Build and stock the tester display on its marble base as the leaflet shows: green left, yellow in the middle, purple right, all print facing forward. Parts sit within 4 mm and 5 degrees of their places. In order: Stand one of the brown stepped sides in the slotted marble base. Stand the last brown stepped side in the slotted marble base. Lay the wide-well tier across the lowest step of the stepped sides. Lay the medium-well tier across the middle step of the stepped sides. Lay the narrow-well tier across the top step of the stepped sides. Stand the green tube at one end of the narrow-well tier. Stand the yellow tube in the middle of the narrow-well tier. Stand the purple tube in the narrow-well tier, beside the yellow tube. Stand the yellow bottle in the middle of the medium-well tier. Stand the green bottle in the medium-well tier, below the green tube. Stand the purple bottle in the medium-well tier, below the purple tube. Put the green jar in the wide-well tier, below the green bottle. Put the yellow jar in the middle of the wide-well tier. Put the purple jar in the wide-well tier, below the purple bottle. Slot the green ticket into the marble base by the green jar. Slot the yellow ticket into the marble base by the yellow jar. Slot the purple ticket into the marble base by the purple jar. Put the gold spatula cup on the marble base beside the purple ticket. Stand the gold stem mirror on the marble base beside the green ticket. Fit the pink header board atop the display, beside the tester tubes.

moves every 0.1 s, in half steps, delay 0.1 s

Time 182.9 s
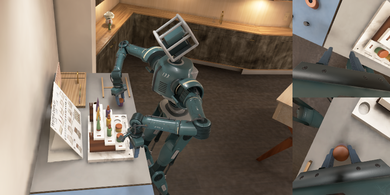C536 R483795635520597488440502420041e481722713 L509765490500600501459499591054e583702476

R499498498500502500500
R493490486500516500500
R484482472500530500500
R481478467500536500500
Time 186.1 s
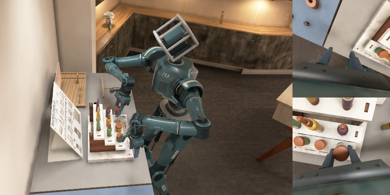C536 R479772579473596489449495586041e458726651 L509765490500600500459499591054e583702476

R501572497500500500500
R500550500
R500518500
hold
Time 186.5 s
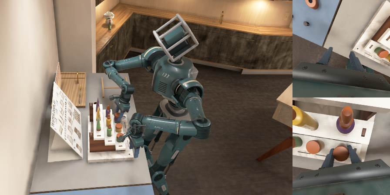C536 R480784578473596489449495586041e460733651 L509765490500600500459499591054e583702476

hold
R502508499498502501500
R502516499
R504514500498500501500
R507508501
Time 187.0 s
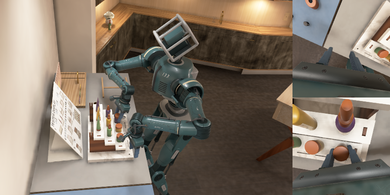C536 R480785578472595488450496586041e460734651 L509765490500600501459499591054e583702476

R505504502499500498500
R503502501502500495500
R500502500502500490500
R497502499502500490500
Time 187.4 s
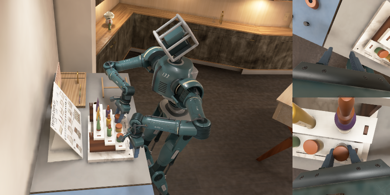C536 R480787578473596488450497586041e460735651 L509765490500600501459499591054e583702476

hold
hold
hold
R500506500500498500500
